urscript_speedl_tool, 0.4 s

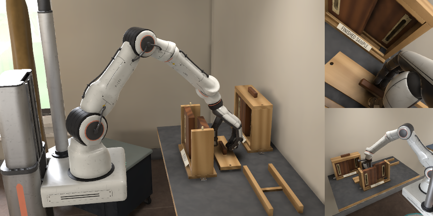R 249 819 1702, -21 98 -3, 97 21 10, 38, tips 21 37 177, 29 96 178, 6 96 178, -18 97 173, -39 100 155. Base. Camera 880, -1 35 94, 100 3 0

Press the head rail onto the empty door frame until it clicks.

speedl(in_tool([0.000, 0.004, 0.016, 0.00, 0.00, 0.00]), a=5)
rq_move(183)
set_thumb([0.000, 0.000, 0.000])
set_index([0.000, 0.000, 0.000])
set_middle([0.000, 0.000, 0.000])
set_ring([0.000, 0.000, 0.000])
set_little([0.000, 0.000, 0.000])
set_base([0.000, 0.000, 0.000])
